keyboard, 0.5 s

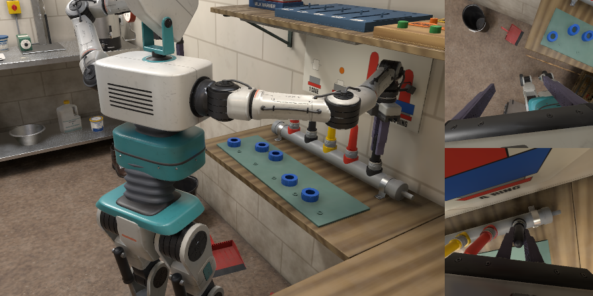R 497 577 1237, 0 100 1, 10 1 -99, 24. L -218 393 1567, 0 100 0, 85 0 -53, 128. Base. Camera 718, 0 42 91, 100 1 0

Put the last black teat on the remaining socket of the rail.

-
